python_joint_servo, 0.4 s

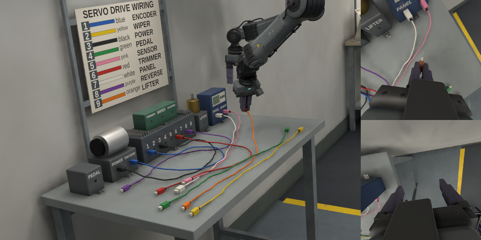R joints -39 4 -6 121 12 -76 13, 222 -238 957, 9 -2 -100, -29 -96 -1, 94. L joints -47 37 -22 117 -18 -34 -6, 116 169 923, 19 -37 -91, -89 -46 0, 11. Torso joints 688. Base. Camera -197 2014 1411, 29 -92 -27, -96 -27 -11
right.servo_j([-0.679, 0.069, -0.113, 2.109, 0.201, -1.332, 0.232])
right.gripper.move(0.094)
left.servo_j([-0.821, 0.653, -0.379, 2.036, -0.309, -0.598, -0.099])
left.gripper.move(0.011)
torso.move(0.688)
base.move(0.000, 0.000, 0.000)

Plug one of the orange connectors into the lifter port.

right.servo_j([-0.680, 0.069, -0.112, 2.109, 0.200, -1.332, 0.231])
left.servo_j([-0.795, 0.527, -0.350, 2.004, -0.186, -0.639, -0.010])
left.gripper.move(0.000)
